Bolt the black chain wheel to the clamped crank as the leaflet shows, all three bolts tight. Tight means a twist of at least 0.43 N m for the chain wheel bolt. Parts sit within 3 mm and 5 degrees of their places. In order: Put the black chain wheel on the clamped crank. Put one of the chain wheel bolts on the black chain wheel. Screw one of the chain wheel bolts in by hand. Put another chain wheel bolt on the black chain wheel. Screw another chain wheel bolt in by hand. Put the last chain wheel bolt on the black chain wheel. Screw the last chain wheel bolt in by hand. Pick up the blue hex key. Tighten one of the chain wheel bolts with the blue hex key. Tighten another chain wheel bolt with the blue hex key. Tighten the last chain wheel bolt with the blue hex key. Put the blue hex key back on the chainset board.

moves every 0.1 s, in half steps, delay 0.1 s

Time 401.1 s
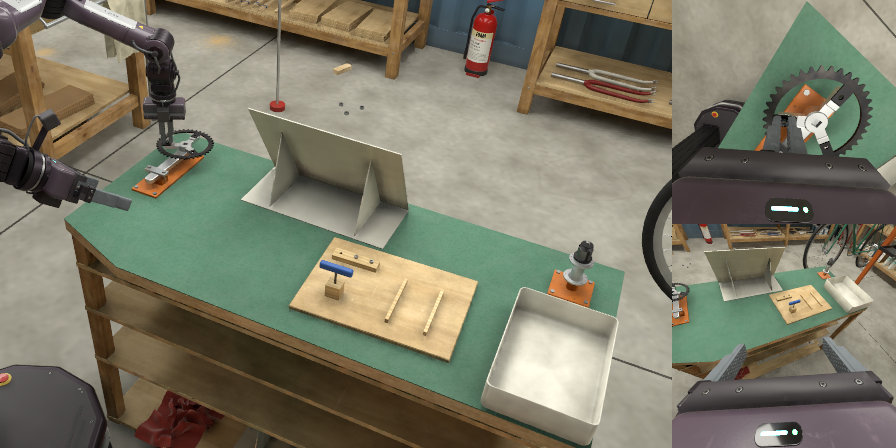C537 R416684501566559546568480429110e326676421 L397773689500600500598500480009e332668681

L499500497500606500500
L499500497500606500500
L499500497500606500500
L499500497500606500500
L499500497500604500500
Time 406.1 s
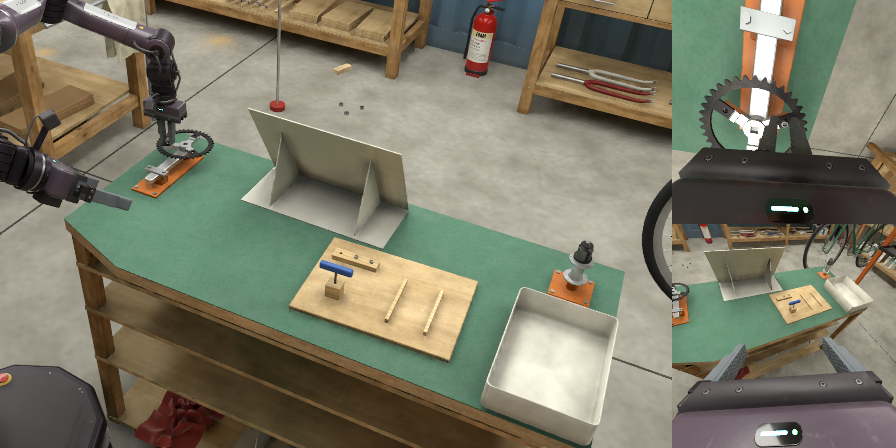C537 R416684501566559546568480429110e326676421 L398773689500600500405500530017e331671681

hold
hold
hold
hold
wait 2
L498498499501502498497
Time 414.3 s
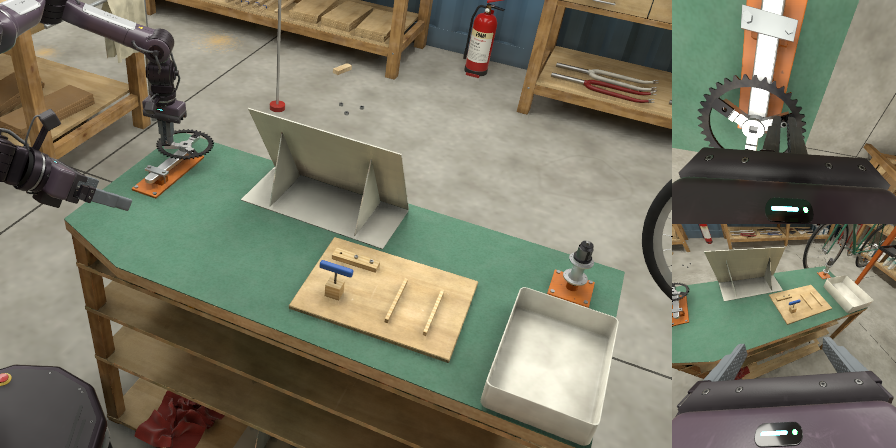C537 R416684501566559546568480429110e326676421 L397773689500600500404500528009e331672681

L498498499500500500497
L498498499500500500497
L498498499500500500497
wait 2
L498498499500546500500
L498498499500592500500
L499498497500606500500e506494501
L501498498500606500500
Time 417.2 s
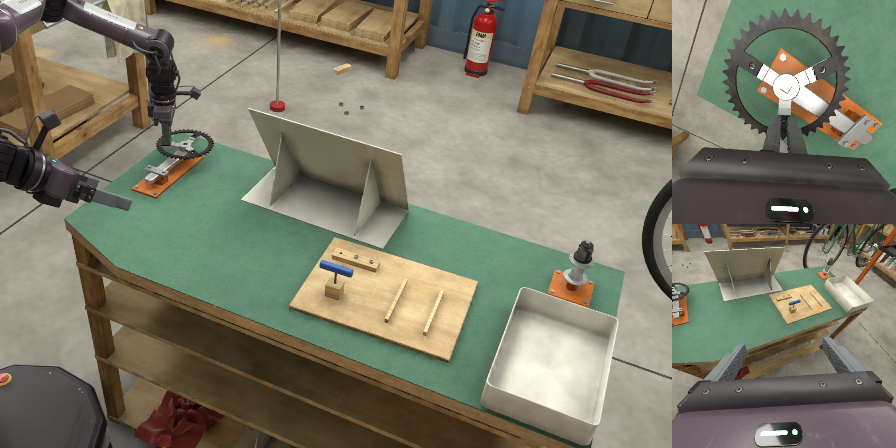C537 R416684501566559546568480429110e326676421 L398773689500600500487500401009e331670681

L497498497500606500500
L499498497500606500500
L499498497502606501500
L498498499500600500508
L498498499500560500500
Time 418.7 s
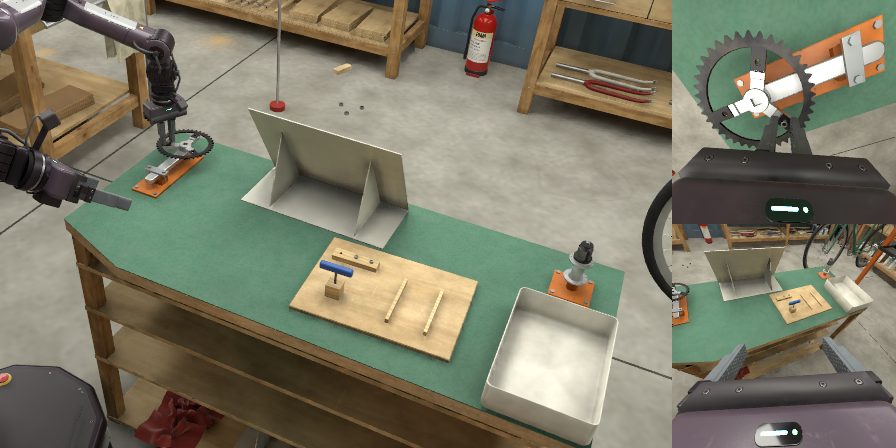C537 R416684501566559546568480429110e326676421 L397773689500600500438500422017e332669681

L499498497501394498500
L496500500502394501500
L498496499500394500500
L499498497500394500500
L498498499500394500500
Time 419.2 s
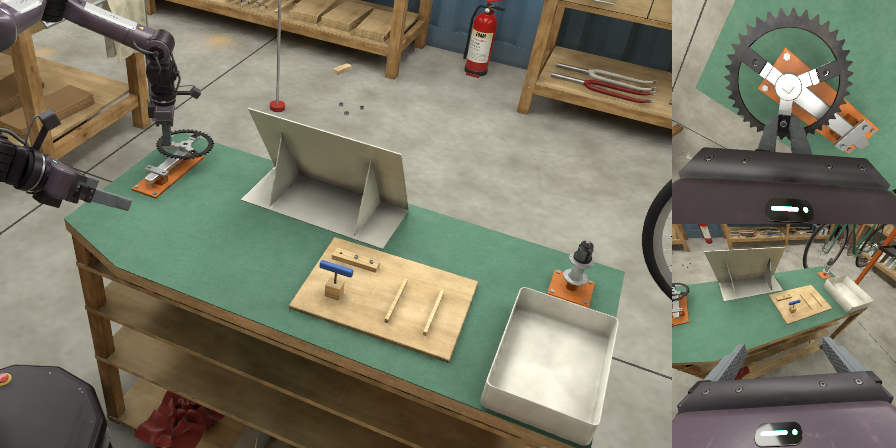C537 R416684501566559546568480429110e326676421 L398773689500600500534500406017e332670681

L498498499500394500500
L496498498500394500500
L498498499501394498500
Re501496498 L498498499501394498500e504496500
L499496497500394500500
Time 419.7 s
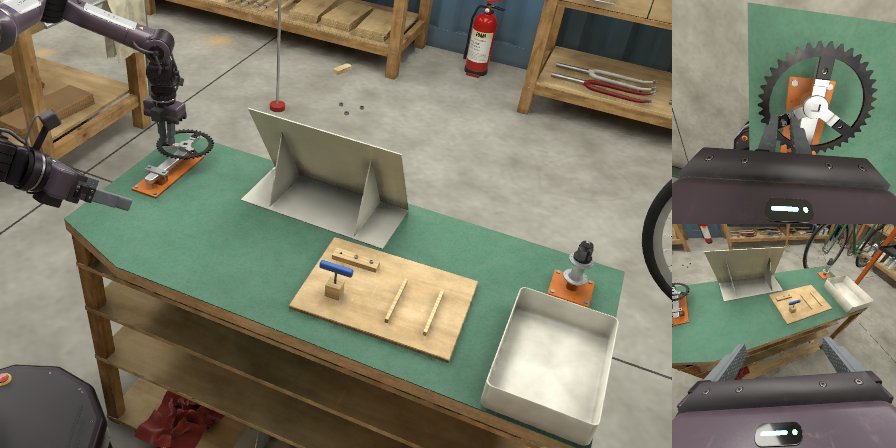C537 R416684501566559546568480429110e326676421 L397773689500600500600500491017e331670681

L499496497500394500500
L496500498500394500500
L498498499500394500500
L498496499500394500500
L498498499500394500500
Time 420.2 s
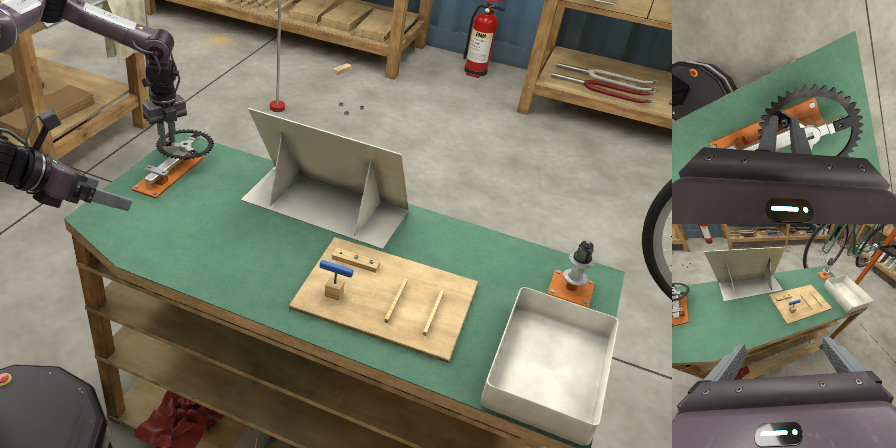C537 R416684501566559546568480429110e326676421 L398773689500600500567500574017e331671681

L498498499500394500500
L499498497500394500500
L499498497500394500500
L496498498500394500500
L496498498500394500500
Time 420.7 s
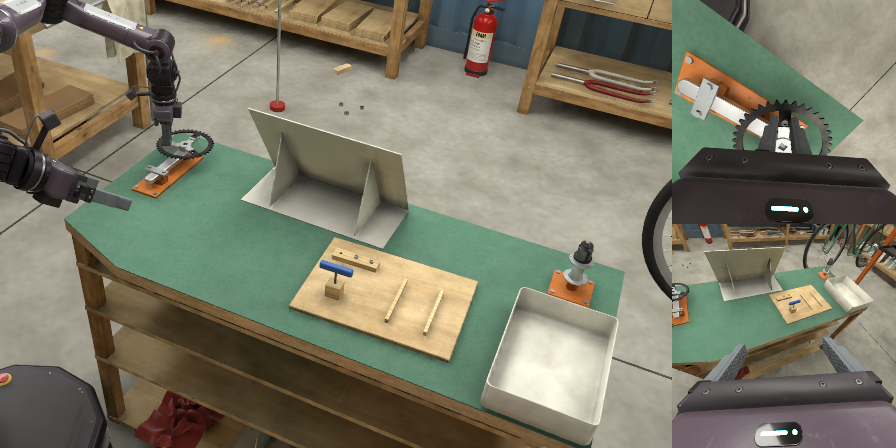C537 R416684501566559546568480429110e326676421 L398773689500600500472500596017e331671681

L498498499501394498500e504498502
L498498499501394498500
L498496499498400499500
L496498498500438500500
L499498497500480500500
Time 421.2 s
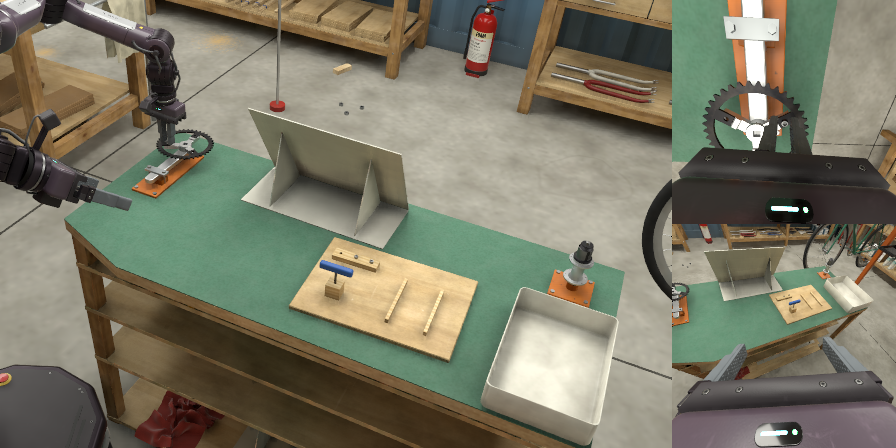C537 R416684501566559546568480429110e326676421 L397773689500600500405500532017e331671681

L499498497
L498498499500502500490
hold
hold
hold
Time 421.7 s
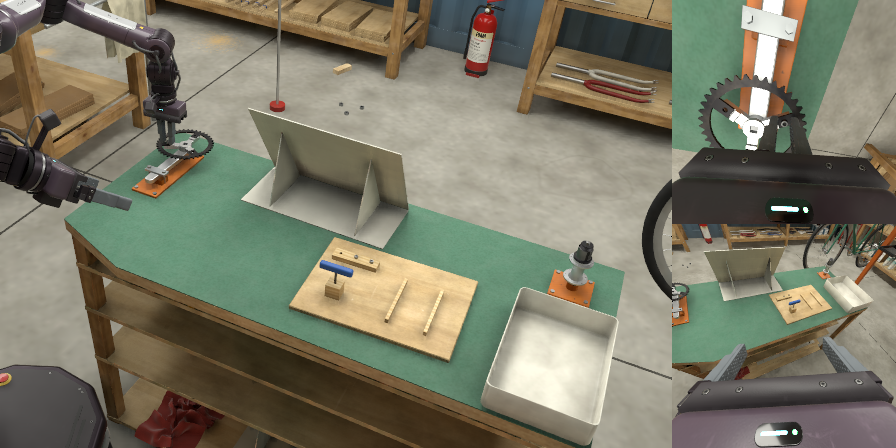C537 R416684501566559546568480429110e326676421 L397773689500600500404500529009e331671681

hold
hold
L499498497500500500497
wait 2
L499498497501544498500
L499498497501590498500
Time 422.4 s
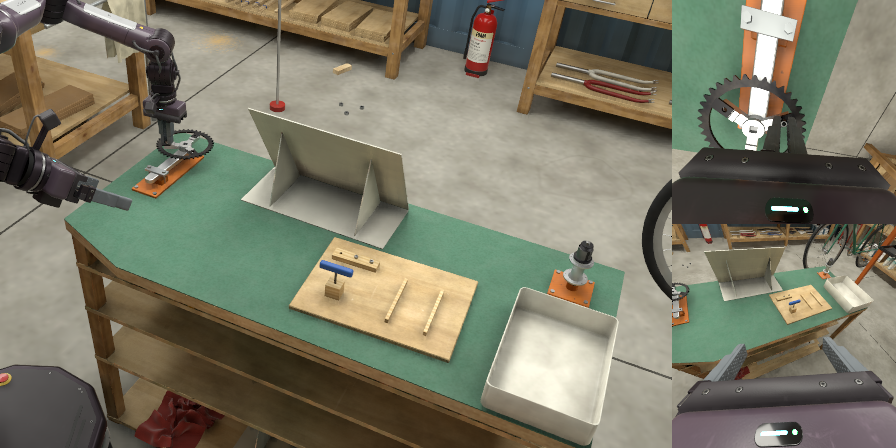C537 R416684501566559546568480429110e326676421 L397773689500600500406500533009e331671681

L499498497500606500500
L499498497500606500500
L499498497500606500500
L499498497500606500500e508494501
L499498497500606500500
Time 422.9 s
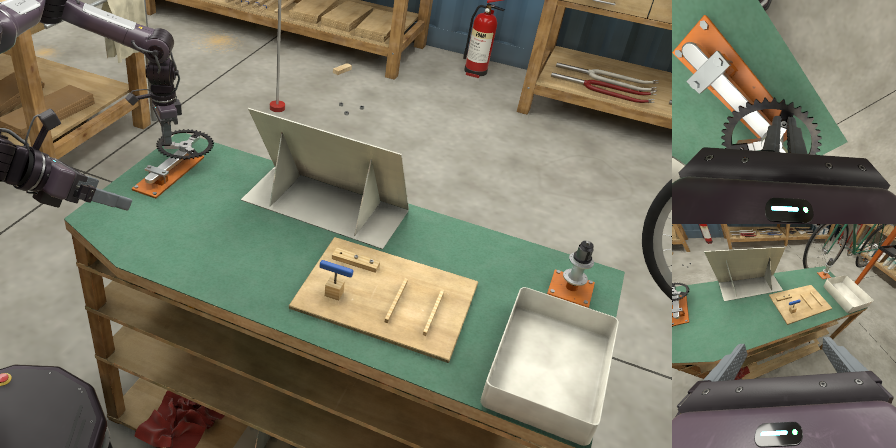C537 R416684501566559546568480429110e326676421 L397773689500600500478500598009e331671681

L499498497500606500500
L499498497500606500500
L499498497500606500500
L499498497500606500500
L500498496500606500500
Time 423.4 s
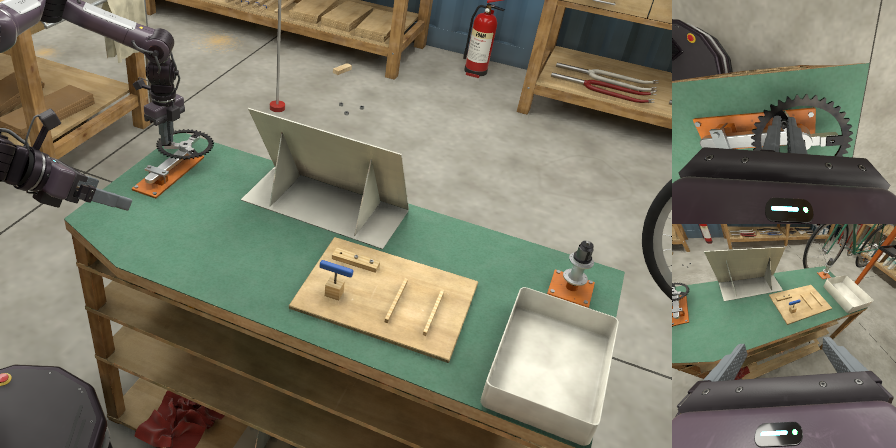C537 R416684501566559546568480429110e326676421 L397773689500600500572500569009e331670681

L500498496500606500500
L500498496500606500500
L499498497500608500500
L499500497500608500500
L499500497500606500500e506494501
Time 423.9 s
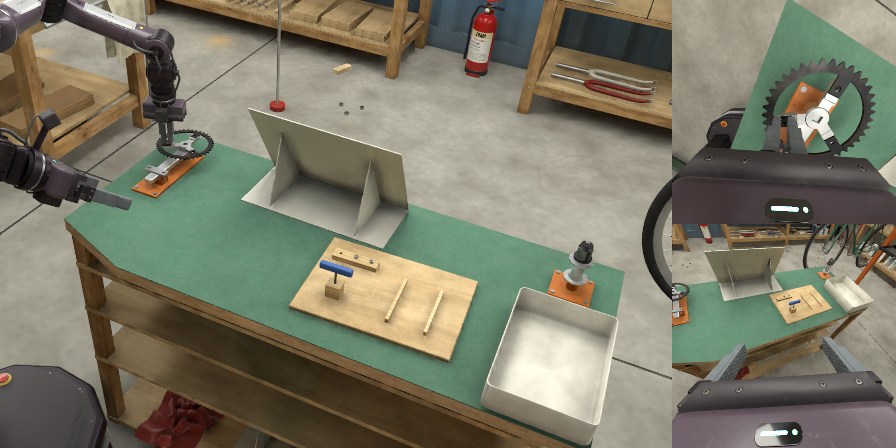C537 R416684501566559546568480429110e326676421 L397773689500600500593500464009e331671681

L499500497500604500500
L497500497500606500500
L497500497500606500500
L497500497500606500500
L497500497500606500500
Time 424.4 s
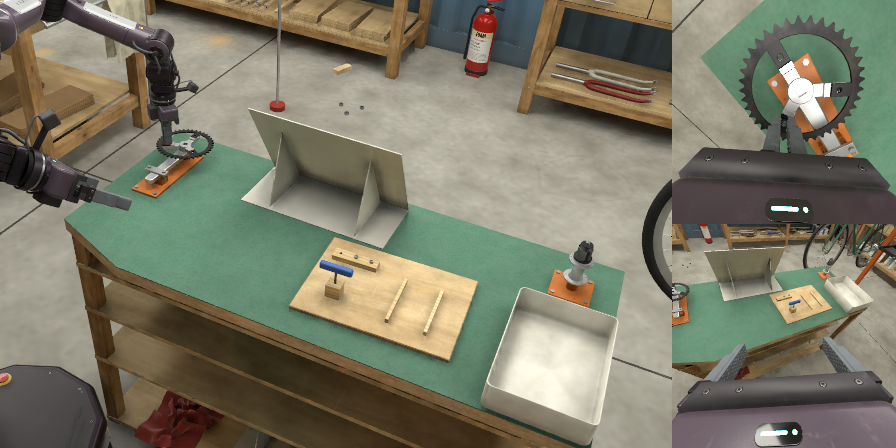C537 R416684501566559546568480429110e326676421 L398773689500600501518500402009e332670681

L497500497499606502500
L497500497499606502500
L497500497500606500500
L499500497500606500500e504496500
L499500497500606500500
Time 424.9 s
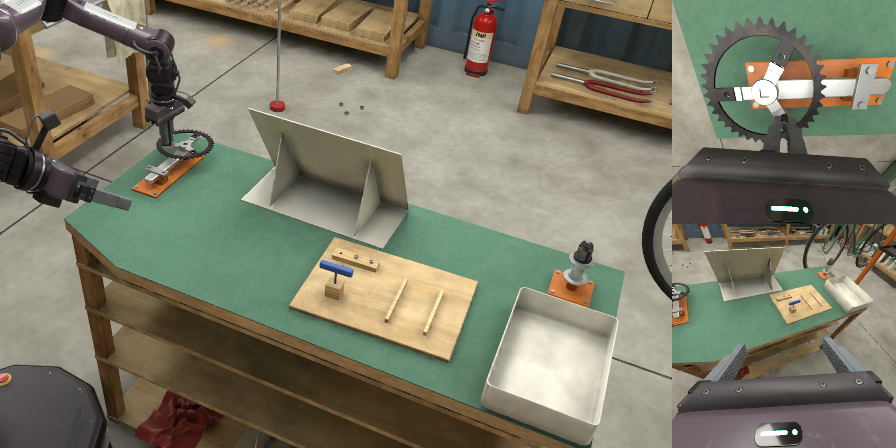C537 R416684501566559546568479429110e326676421 L397773689500600501425500434009e332669681

L499500497500598500500
L499500497500560500500
L499500497498520499500
hold
hold
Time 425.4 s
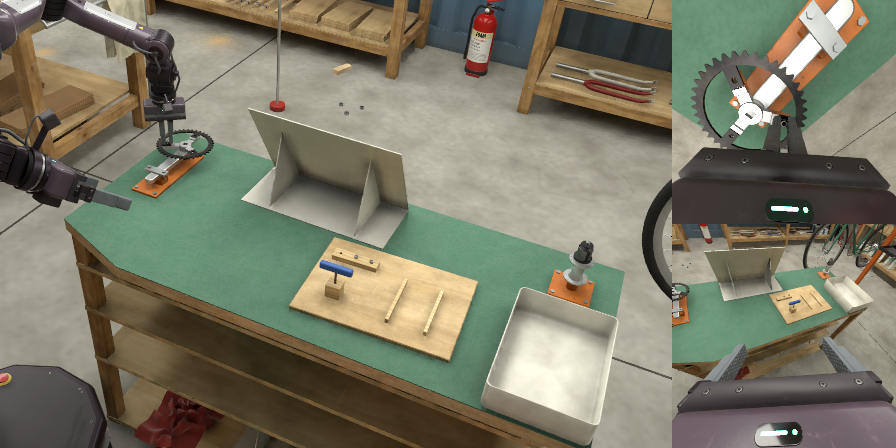C537 R416684501566559546568480429110e326676421 L397773689500600500403500476009e332669681

L498498499500500500500
hold
hold
hold
L498498499500500500500
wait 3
L498498499500500500514
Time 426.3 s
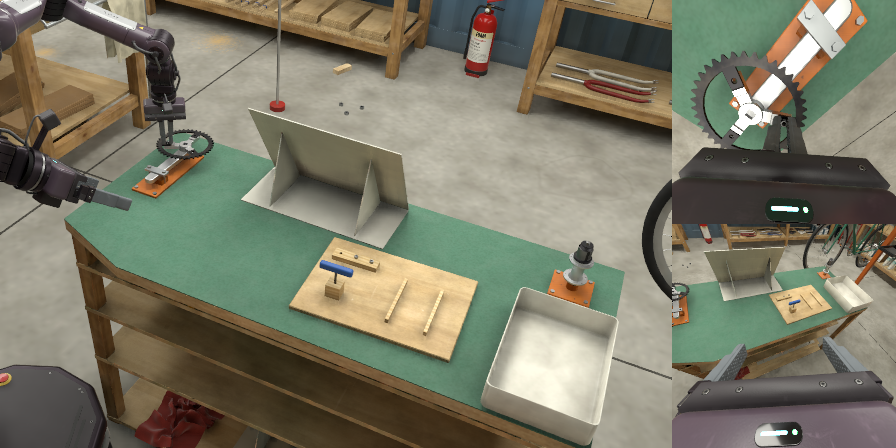C537 R416684501566559546568480429110e326676421 L397773689500600500403500477009e332669681

hold
hold
hold
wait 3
L497492497500486500500
L497484497500464500500
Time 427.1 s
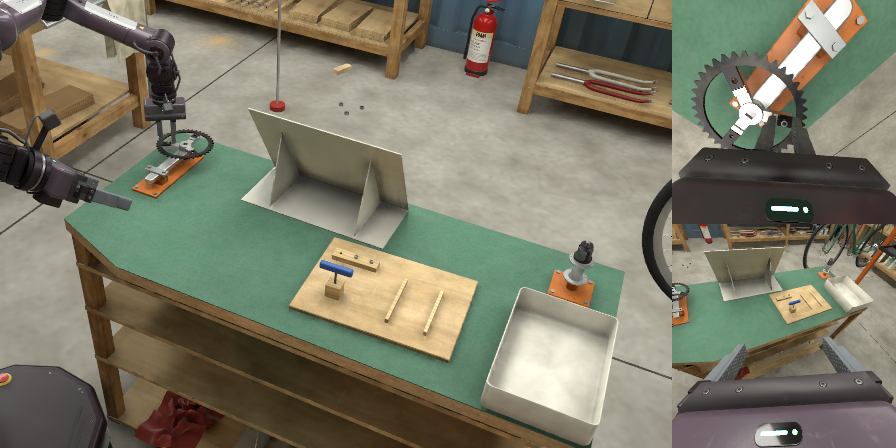C537 R416684501566559546568480429110e326676421 L397773689500600500404500473023e332669681

L498476499503442497500
L498470499506424492500
L496470498510418483500
L496472498517422471500
L499472497517432466500
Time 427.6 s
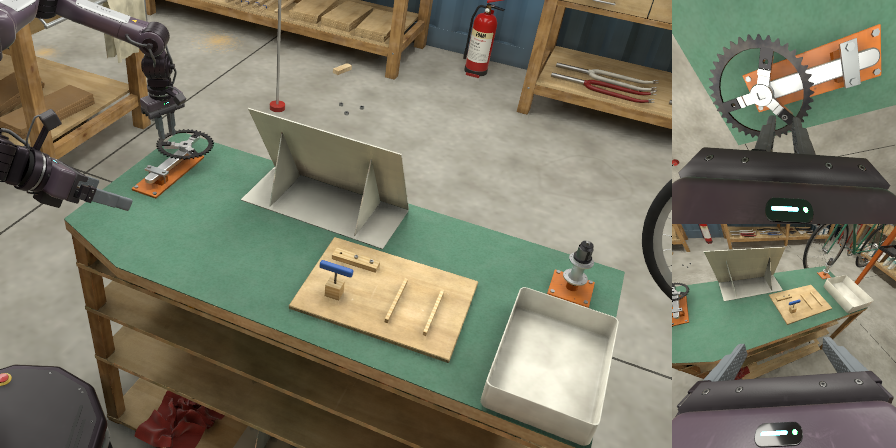C537 R416684501566559546568480429110e326676421 L397766689511599511444515419023e321668682

L499474497515442467500
L501482498510454474500
L500490500502466481500
L498494499500480491500
hold
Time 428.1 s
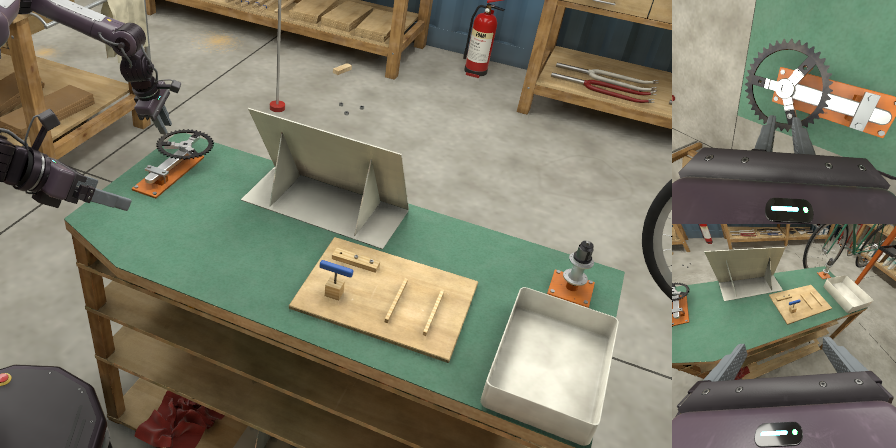C537 R416684501566559546568480429110e326676421 L397761689524594525483529406023e313667682

hold
hold
L498498499 B504497497
B514489490
L502498496501500498500 B526480481
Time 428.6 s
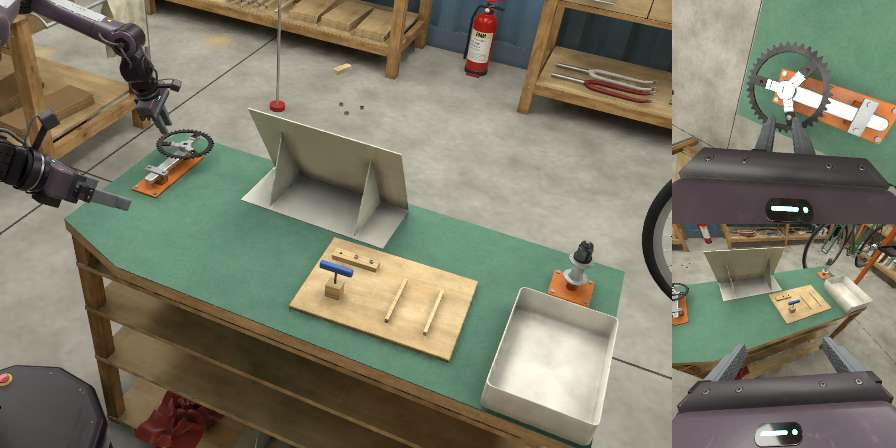C537 R417683499567559545567479428110e327676418 L401761686525594524483529406023e317667680

B534472474
B539468470
B538469471
B531475477
B519484485
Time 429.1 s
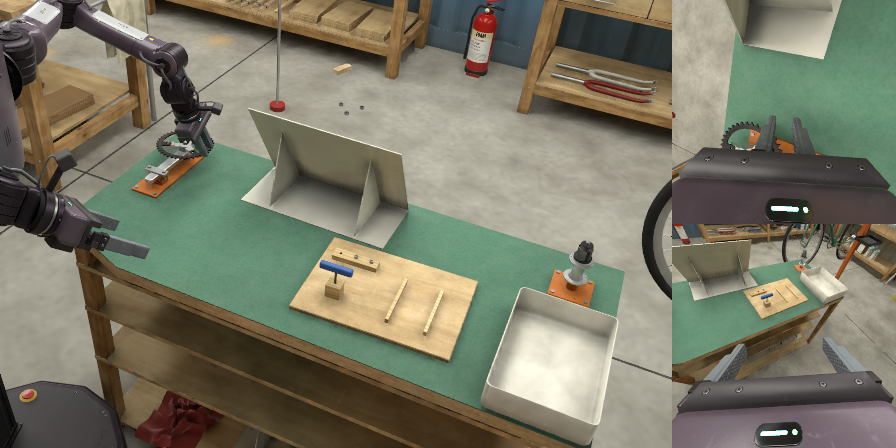C537 R434685466571560538559480421110e332676400 L437761655527594523473530409023e349667662

L484500511498500499500 B508494494
L488500512 B507496494
B517490487
B530482479
B539477475
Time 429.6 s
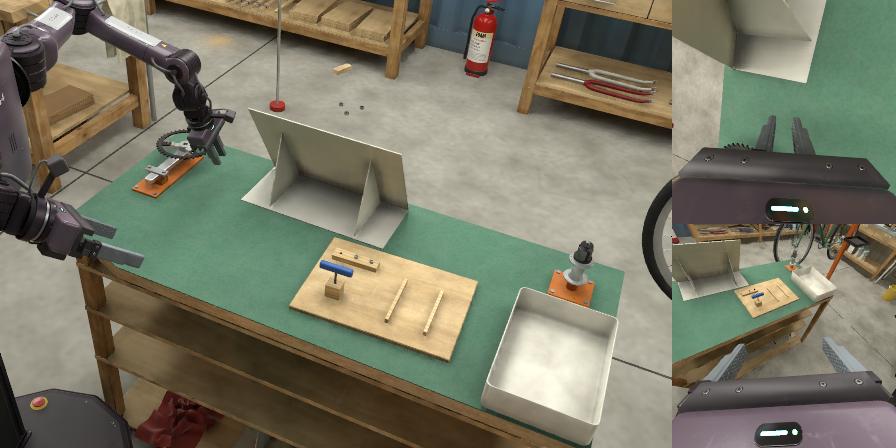C537 R436683457573559533554478419110e334676393 L450761645529594519468529410023e364667654

B542474473
B539476474
B530482480
B518489488
B507496495
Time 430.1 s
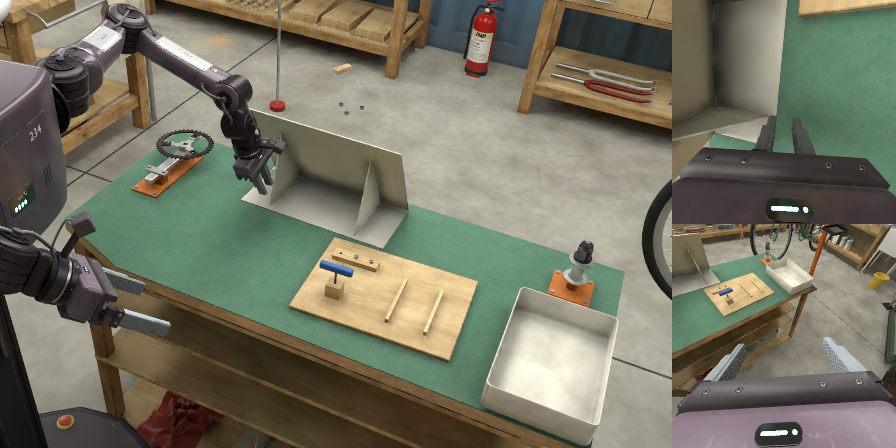C537 R448685433575560529548480415110e340677379 L475761620529594519461530413023e389667636

B507498495
B517496489
B530492482
B539489478
B544488475
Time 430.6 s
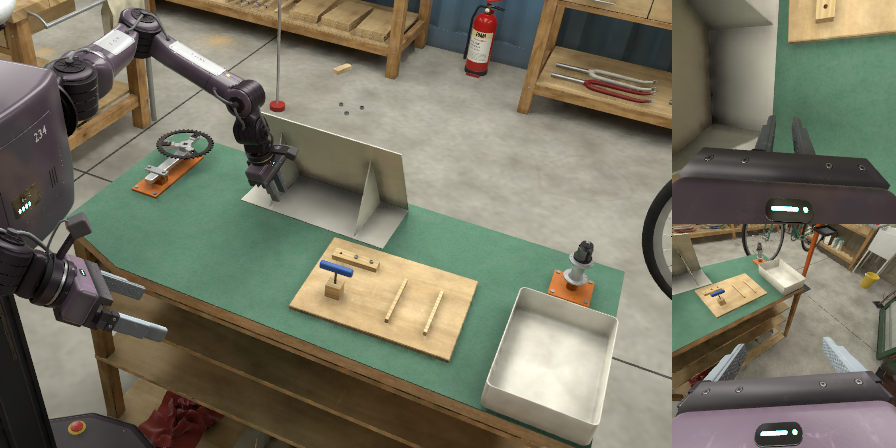C537 R455684422577560524543480412110e343676374 L494762606531594516456529415023e408667628

L502498495 B544488474
B540488476
B533490481
B524493486
B513497492
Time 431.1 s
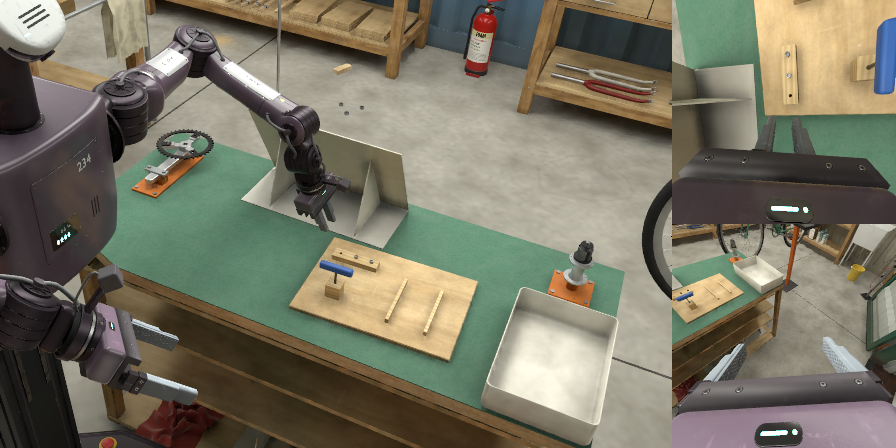C537 R465684403578559518536480409110e350677364 L517761585532594514450529419023e434667612

hold
hold
hold
hold
hold
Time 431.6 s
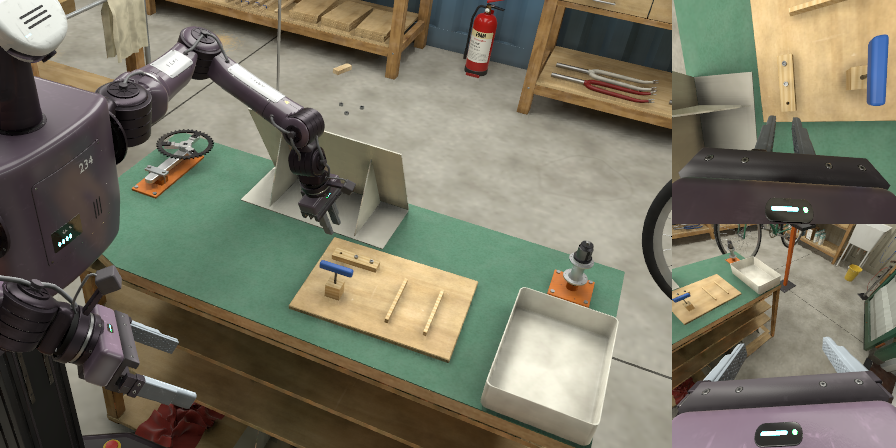C537 R464684405579559518536479409110e350676363 L517761586532594514450529418023e436667611

hold
hold
hold
hold
L512500497491480500500
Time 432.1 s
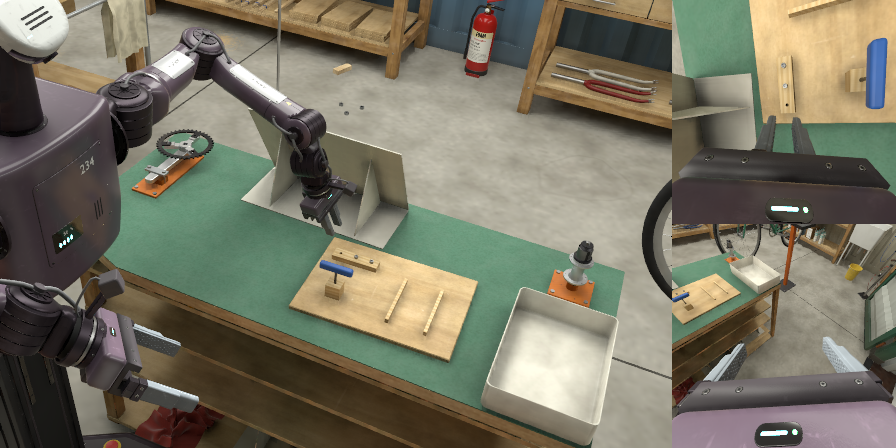C537 R465684404578559518536480409110e350676363 L517761585532594514450529419023e436667611

L531504494484458502500
L543508493476438509500
L544514494471422516500
R498500499 L540522494471414520500
L531530494475412522500
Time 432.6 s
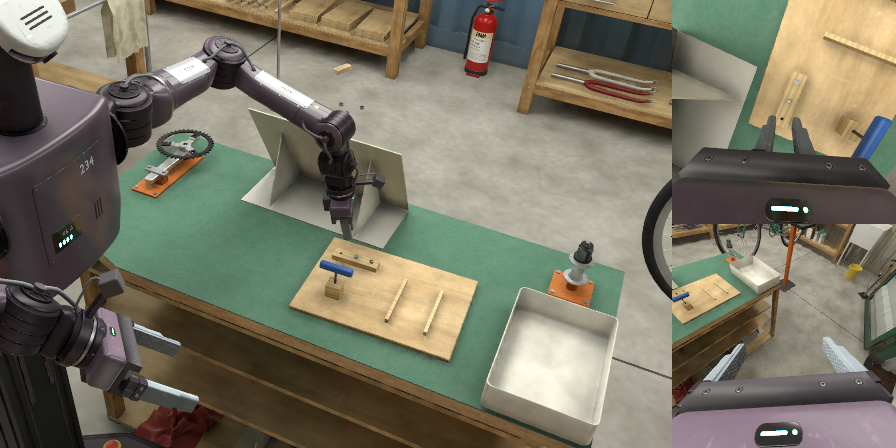C537 R465684404578560518536480409110e350676363 L530766583512599505516503401023e454669603

L521534496482420520500
L512534499489434515500
L503530499494454508500
L498524499498472504500
L498512499500488500500
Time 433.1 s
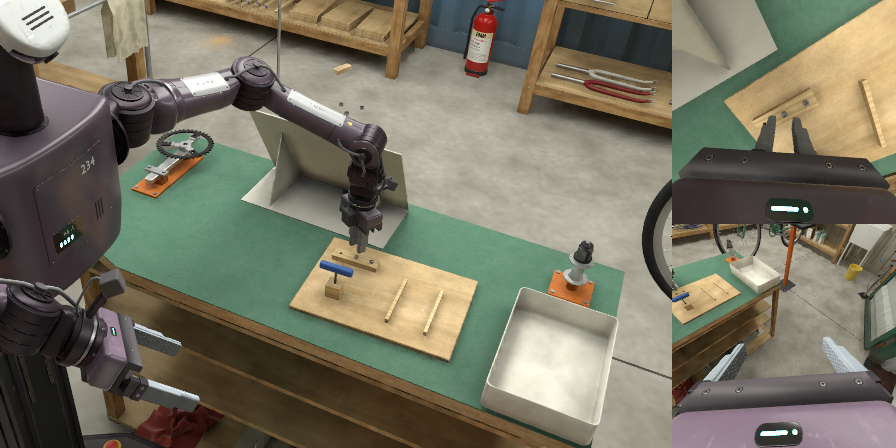C537 R465684404578559518536480409110e350676363 L532775583500600500559500419023e465674593

L498502499
hold
L498498499500500500500
hold
hold
L497510501
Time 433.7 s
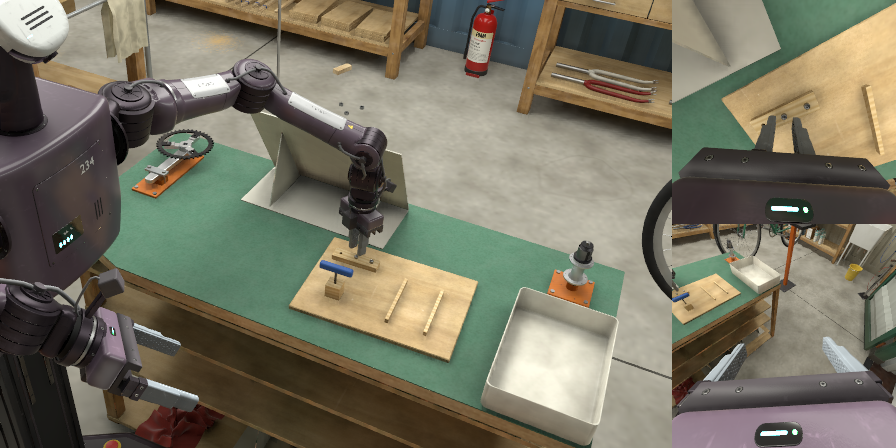C537 R465684404578559518536480409110e350676363 L532775583500600500560500420023e466675593

L496524500
L496524498
L498518499e509502489
L498508499
L498500499
